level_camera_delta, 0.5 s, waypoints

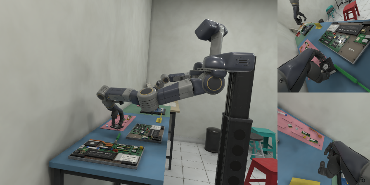R 107 251 1566, 0 100 0, -93 0 37, 14, tips 17 27 106, 18 67 108, 6 44 74, -10 40 66, -22 39 59. L -114 337 1150, 0 100 4, -52 3 -85, 45, tips 14 -19 124, 24 -77 125, 6 -80 125, -10 -43 57, -22 -42 52. Base. Camera 404, 1 11 99, 100 -7 0

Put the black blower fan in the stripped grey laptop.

R500501499500500499499t500500500m500500500l500500500 L570500480502579502486t504472492i499511498m500515496r500500500l500500500 B499500500
